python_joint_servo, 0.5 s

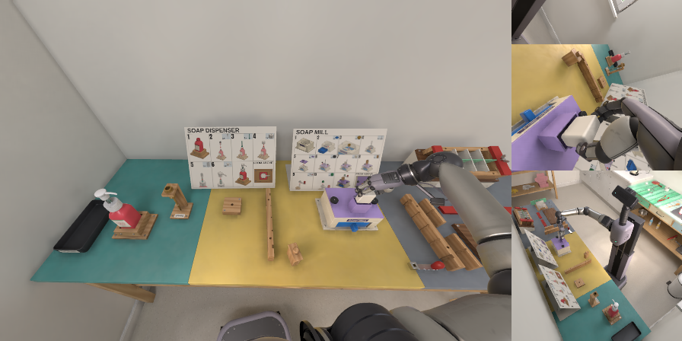R joints 139 97 46 76 -57 -84 -102, 401 -473 201, 26 -6 -96, 22 97 0, 42, tips 13 12 104, 20 66 105, 6 66 105, -8 36 47. Torso joints 829. Base. Head -12 46. Camera 129 -19 683, 68 -14 -72, -20 -98 0
arm.servo_j([2.419, 1.687, 0.810, 1.335, -1.003, -1.462, -1.773])
arm.gripper.move(0.042)
arm.move_thumb(0.013, 0.012, 0.104)
arm.move_index(0.020, 0.066, 0.105)
arm.move_middle(0.006, 0.066, 0.105)
arm.move_ring(-0.008, 0.036, 0.047)
torso.move(0.829)
base.move(0.000, 0.000, 0.000)
head.move(-0.202, 0.800)

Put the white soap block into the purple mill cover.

arm.servo_j([2.413, 1.691, 0.799, 1.336, -1.000, -1.448, -1.784])
arm.gripper.move(0.027)
arm.move_thumb(0.014, 0.029, 0.102)
arm.move_index(0.019, 0.058, 0.104)
arm.move_middle(0.005, 0.058, 0.103)
arm.move_ring(-0.008, 0.035, 0.048)
